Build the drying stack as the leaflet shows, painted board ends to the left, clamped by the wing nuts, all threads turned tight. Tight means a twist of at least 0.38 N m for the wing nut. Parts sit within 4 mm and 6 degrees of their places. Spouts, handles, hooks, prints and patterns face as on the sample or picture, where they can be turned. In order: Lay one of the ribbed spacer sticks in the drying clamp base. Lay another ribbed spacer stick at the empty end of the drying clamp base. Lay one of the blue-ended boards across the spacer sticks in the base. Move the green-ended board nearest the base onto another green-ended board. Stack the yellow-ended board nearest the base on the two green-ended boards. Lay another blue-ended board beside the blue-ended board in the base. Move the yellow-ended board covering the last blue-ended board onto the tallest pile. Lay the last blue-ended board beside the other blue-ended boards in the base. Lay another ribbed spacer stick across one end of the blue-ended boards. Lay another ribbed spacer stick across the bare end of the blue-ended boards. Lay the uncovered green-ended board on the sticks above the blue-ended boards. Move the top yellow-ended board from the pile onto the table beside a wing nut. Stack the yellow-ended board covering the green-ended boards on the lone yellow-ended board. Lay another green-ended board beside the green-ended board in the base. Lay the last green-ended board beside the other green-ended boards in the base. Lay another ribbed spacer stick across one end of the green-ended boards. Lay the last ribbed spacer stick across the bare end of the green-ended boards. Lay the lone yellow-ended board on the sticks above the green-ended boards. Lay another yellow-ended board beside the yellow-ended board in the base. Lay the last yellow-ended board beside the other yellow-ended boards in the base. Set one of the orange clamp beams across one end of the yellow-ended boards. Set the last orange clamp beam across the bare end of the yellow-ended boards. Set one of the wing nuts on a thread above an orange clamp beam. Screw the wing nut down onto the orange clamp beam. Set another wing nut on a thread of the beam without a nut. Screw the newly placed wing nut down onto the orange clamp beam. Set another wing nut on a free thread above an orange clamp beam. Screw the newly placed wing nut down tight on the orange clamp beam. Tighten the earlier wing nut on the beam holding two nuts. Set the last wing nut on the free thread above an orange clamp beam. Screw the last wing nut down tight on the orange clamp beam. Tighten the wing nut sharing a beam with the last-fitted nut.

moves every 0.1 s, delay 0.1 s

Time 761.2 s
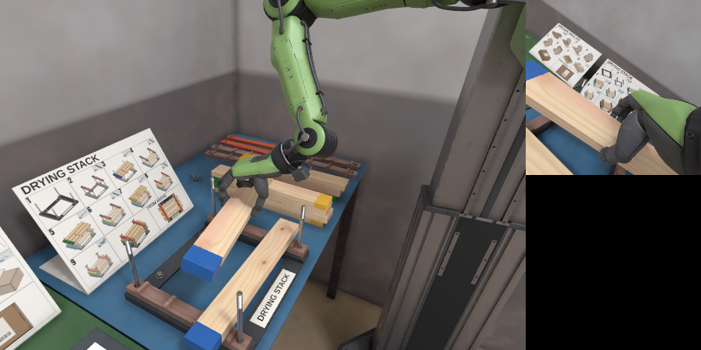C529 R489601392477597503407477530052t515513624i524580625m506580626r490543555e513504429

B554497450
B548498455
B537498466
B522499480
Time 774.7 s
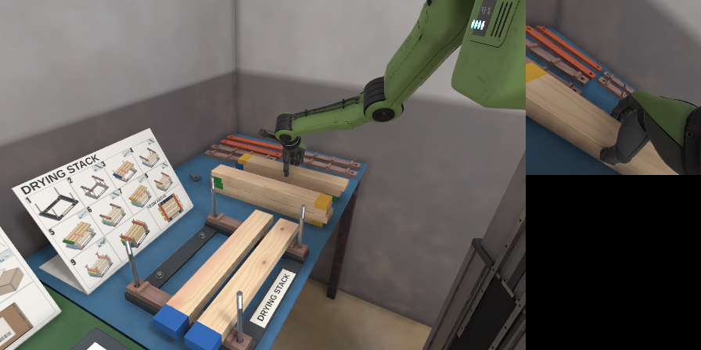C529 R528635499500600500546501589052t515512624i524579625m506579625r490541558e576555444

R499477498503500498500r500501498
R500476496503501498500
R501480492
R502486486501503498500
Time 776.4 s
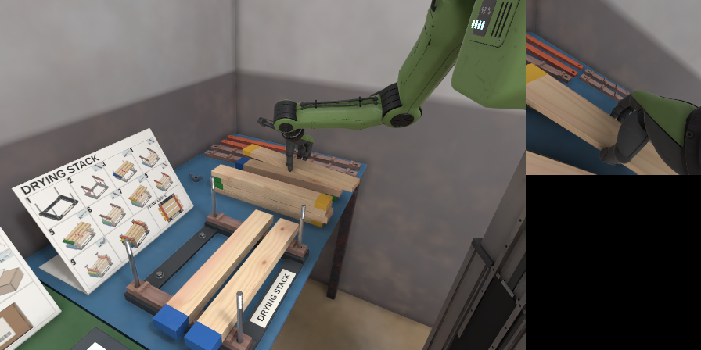C529 R530619478501600503559497581052t515512624i524579626m506579625r490542556e586558441

R498499499 B512500544
B513501548
B510500540
B505500521
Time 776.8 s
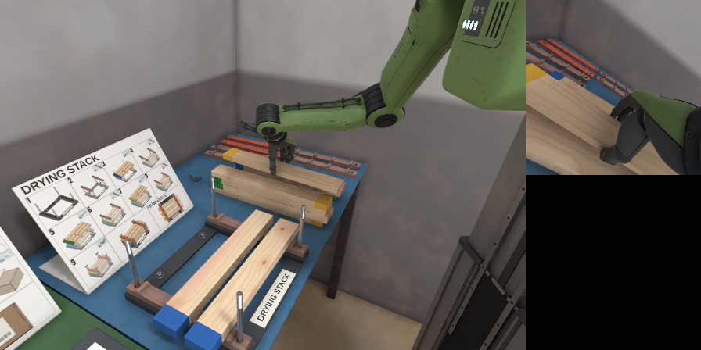C529 R512619470501600502551497586052t515512624i524579626m506579625r490542556e572558439

hold
hold
R502500501
hold
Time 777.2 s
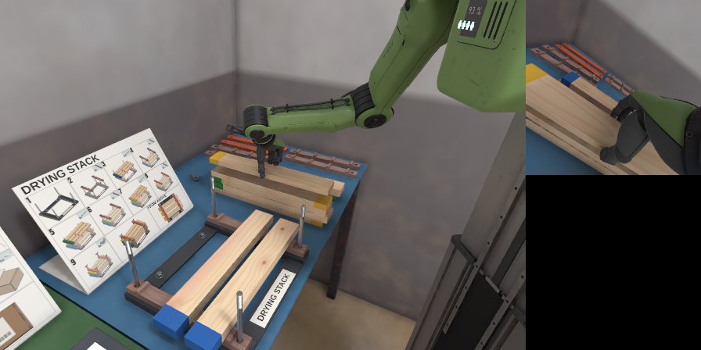C529 R506618466501600503547497588052t515512624i524579626m506579625r490542556e567558438

hold
Rt501529494r500501500
hold
hold
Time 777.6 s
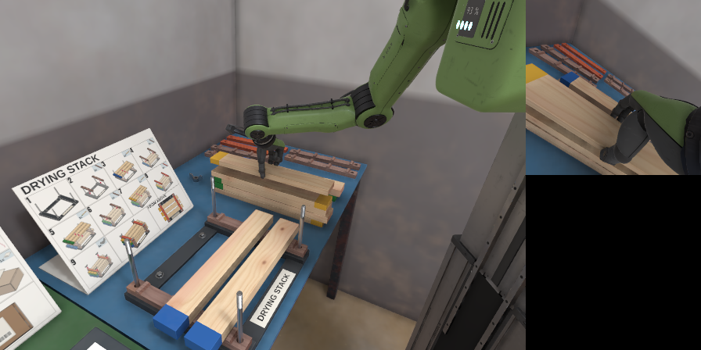C529 R507619467501600503547497588052t515512624i524579626m506579625r490543556e568558438

R500499499
R499500499
R500504500
R501510501499500501500
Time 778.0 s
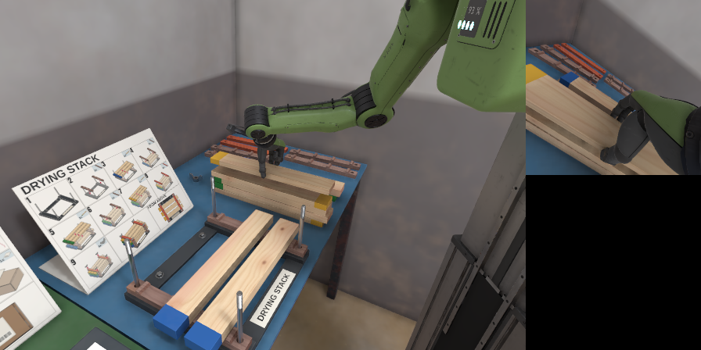C529 R507619467501600503547497588052t514512624i524579626m506579625r490543556e568558438

R502513501499500502500
R501512500
R500511500499500501500
R500512499499500501500
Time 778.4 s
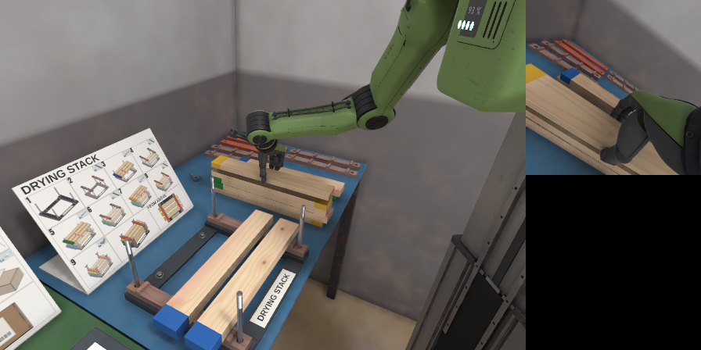C529 R507624467499600501547499588052t514512624i524579626m506579625r490543556e568558437

R500508499
hold
R500499499500500500500
R500499499
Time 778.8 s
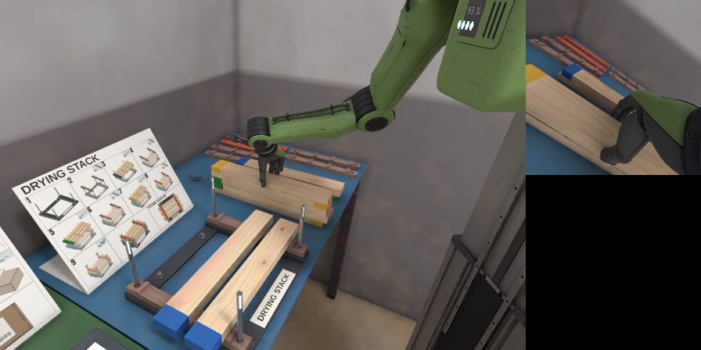C529 R507627467498600500547501588052t514512624i524579626m506579625r490543556e568559436

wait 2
R500500500t501517498i499491499m500491499
Rt500503500i500498500m500498500
Rt500499500i500501500m500501500
Rt500498500i500503500m500503500
Rt500497500i500504500m500504500
Rt500495500i500506500m500506500r500499502
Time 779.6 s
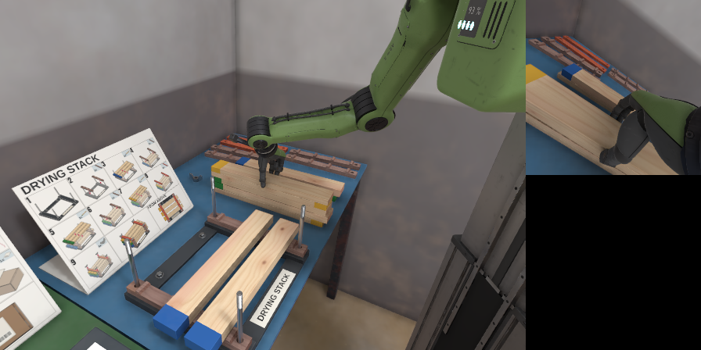C529 R507627467498600500547501588057t514509625i524581626m506582626r490543556e568559436

Rt501495500i500506500m500506500r500499505
Rt501497500r500497506
Rt501500500r500498506
Rr500499505
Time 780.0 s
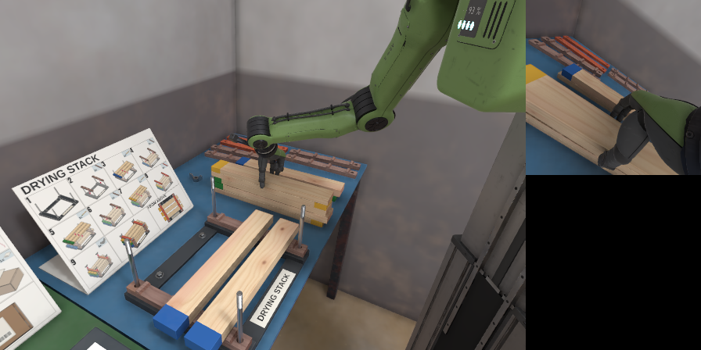C529 R507627467498600500547501588068t515505625i524588626m506588626r490541561e568559436

hold
Rr500500502
hold
hold
R499491499501500500500
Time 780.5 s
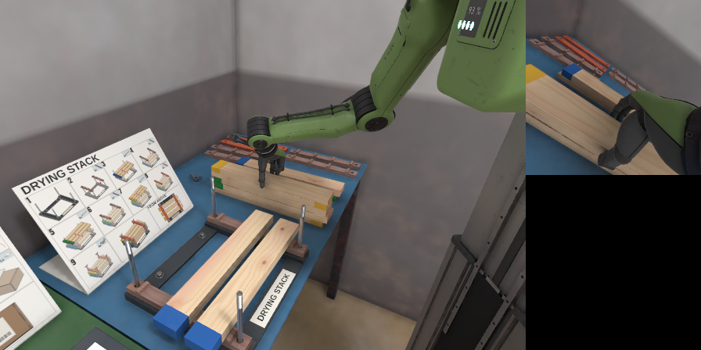C529 R507627467498600500547501588068t515505625i524588626m506588626r490540566e568559436

R500482500502500499500
R501478502503499498500
R503478504503499498500
R504481508503498497500
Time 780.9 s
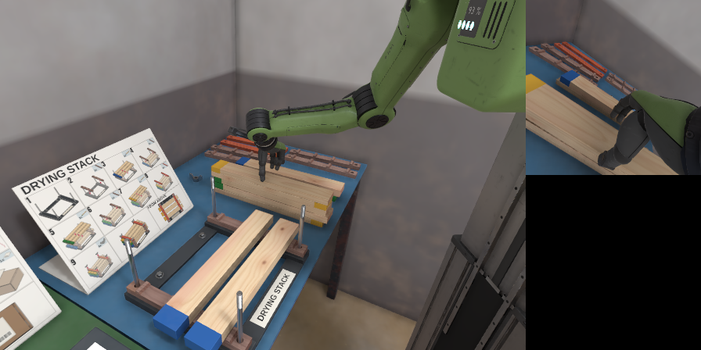C529 R508620468500600503547497588068t515505625i524588626m506588626r490540566e568558438

R505486512503497496500
R503492518503494497500
R501496524503492498500
R501499530504491498500
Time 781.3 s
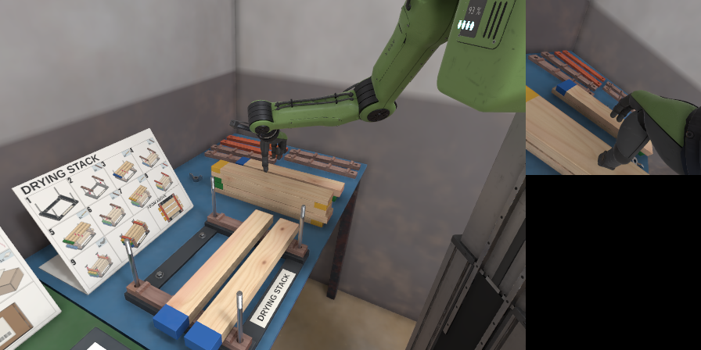C529 R509615473504600507542492590068t515505625i524588626m506588626r490540566e570555443

R501500531504490499500
R502501524503492500500
R503500515502496500500
R502499506501498500500
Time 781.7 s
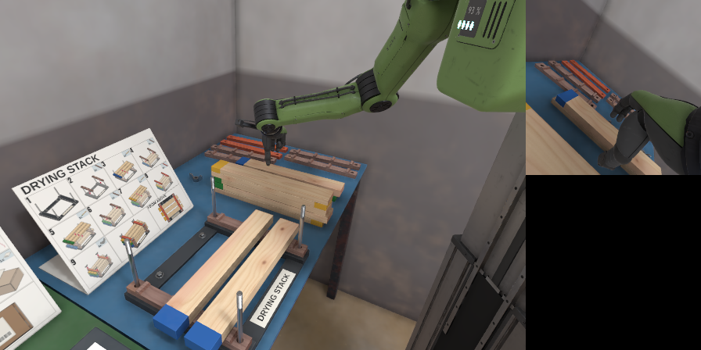C529 R510615486504599513529486595068t515505625i524588626m506588626r490540566e572551448

hold
hold
hold
B501500499
B505500489
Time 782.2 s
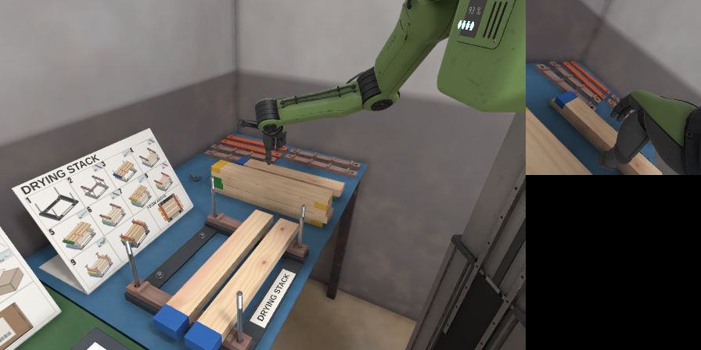C529 R510615487504599514528486595068t515505625i524588626m506588626r490540566e573550449

B513500472
R500501500 B521499455
R500501501 B525499447
B525499450
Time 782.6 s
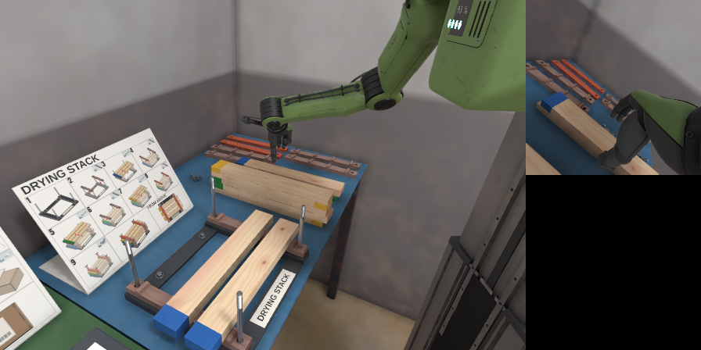C529 R517615492505599514535486592068t515505625i524588626m506588626r490540566e576550450

B519499462
B511500479
R501499499
hold
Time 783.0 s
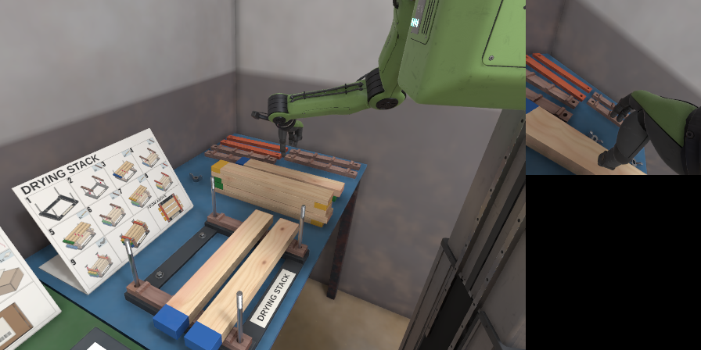C529 R525615501507599513546485588068t515505625i524588626m506588626r490540566e579550451

R500499499
hold
hold
hold
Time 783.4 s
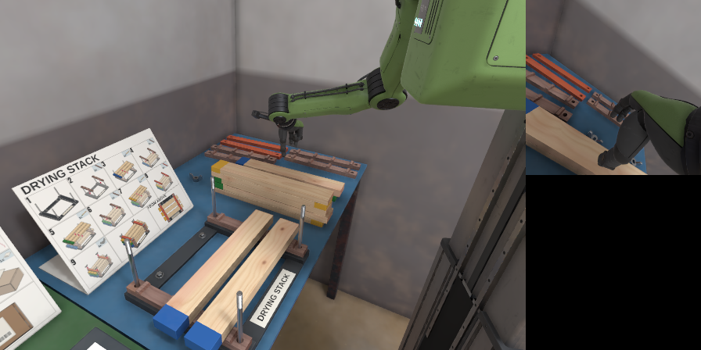C529 R525615501507599513546486588068t515505625i524588626m506588626r490540566e579550451

hold
R501502500
R501514500498500501500
R500529501496500502500
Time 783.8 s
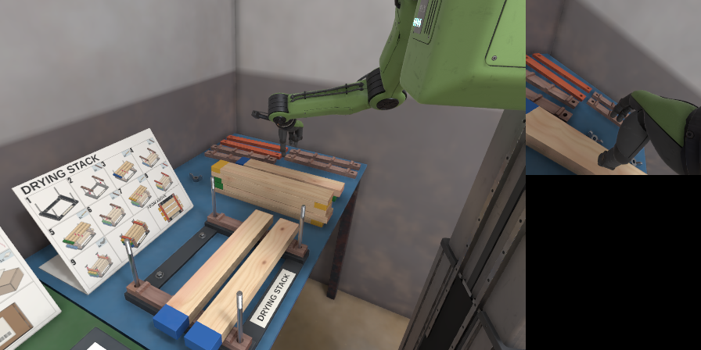C529 R525615501507599513546486588068t515505625i524588626m506588626r490540566e579550451

R501540501494500503500
R501544500494499504500
R501535499495499503500
R500522499497500502500
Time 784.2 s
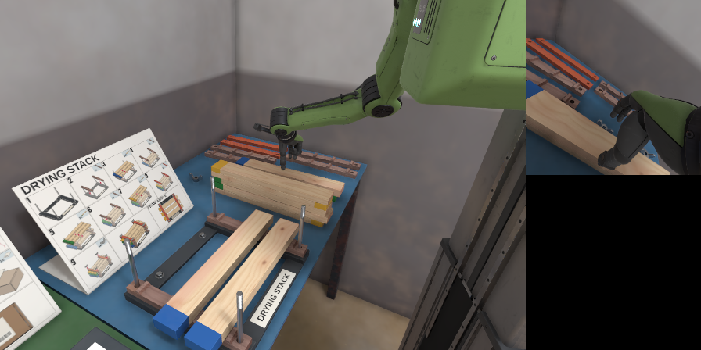C529 R526631501502600505546495589068t515505625i524588626m506588626r490540566e575554447

R500516500498500501500
R501514500498500501500
R500509500
hold
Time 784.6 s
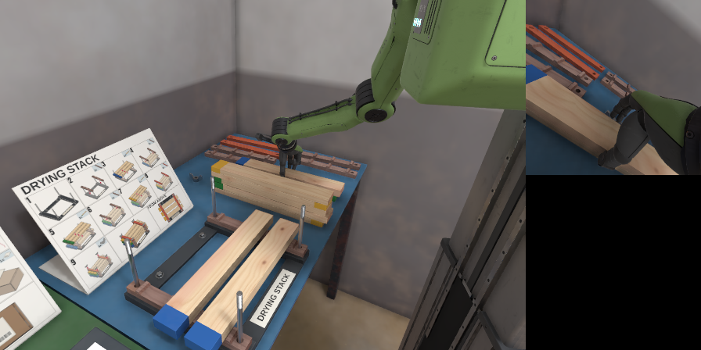C529 R526639501500600501546499589068t515505625i524588626m506588626r490540566e571556444

hold
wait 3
Rt500504500i500496500m500495500
hold
Rt500504500i500496500m500495500
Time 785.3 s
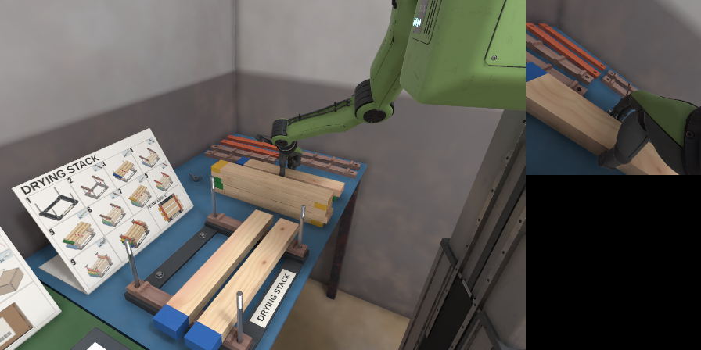C529 R525640501500600500546500589066t515506625i524587626m506587626r490540566e570556444

Rt500504500i500496500m500495500
Rt500504500i500496500m500495500
Rt500504500i500495500m500498500
Rt500499500i500495500m500500499
Rt500505500i500498500m500496499
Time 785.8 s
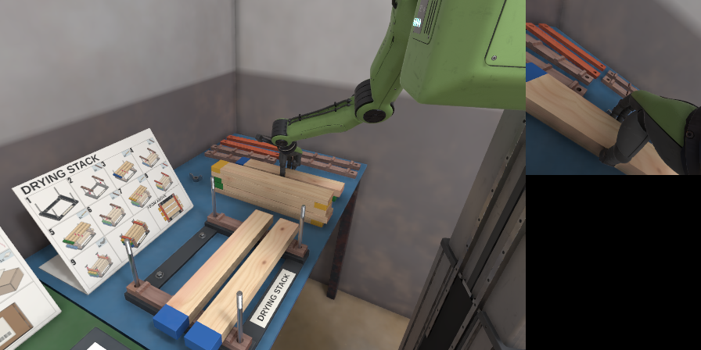C529 R525640501500600500546500589055t515511625i524581626m506581626r490540566e570556444

Rt501516498i499494499m500491498r500500498
Rt502527495i499489498m500487497r500500497
Rt502529495i499488498m500487497
Rt502529494i499486498m500485496r500500497
Rm499484496r500500497
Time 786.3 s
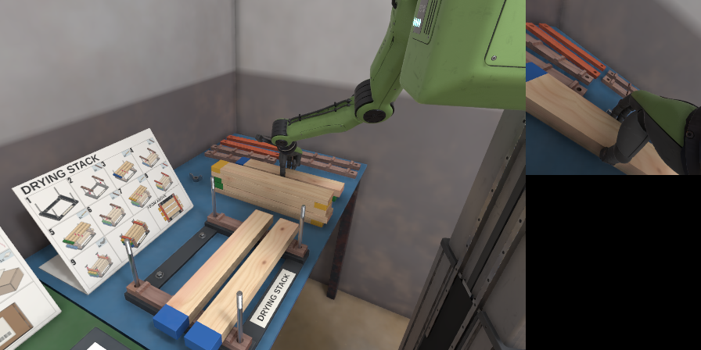C529 R525640501500600500546500589052t515513624i524580625m506580625r490540563e570556444

hold
Rr500500497
R500495500
R500486499502500499500r500501497
